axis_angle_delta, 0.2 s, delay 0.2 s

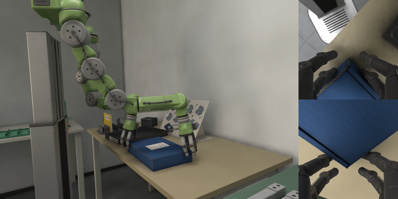R 597 -239 52, 18 -10 -98, 46 89 0, 43, tips 17 -30 147, 18 28 147, -18 27 146, -18 -27 146. L 296 -2 49, -18 9 -98, 46 89 0, 39, tips 18 27 147, 18 -27 147, -18 -28 147, -18 30 147. Base. Camera 247 -1153 388, 16 98 -7, 99 -16 -4

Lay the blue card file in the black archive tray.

right position: -0.8 0.5 0.2; rotation: 0.20 0.98 0.00 0.8; gripper: 3.1; thumb: 0.1 0.9 -0.2; index: 0.0 -1.0 -0.2; middle: 0.0 -1.0 -0.2; ring: 0.0 1.0 -0.2
left position: 0.9 -0.6 0.4; rotation: -0.48 -0.79 -0.38 0.6; gripper: 3.9; thumb: 0.0 0.0 0.0; index: 0.0 0.0 0.0; middle: 0.0 0.2 -0.1; ring: 0.0 -0.5 -0.1
base: 0.0 0.0 0.0
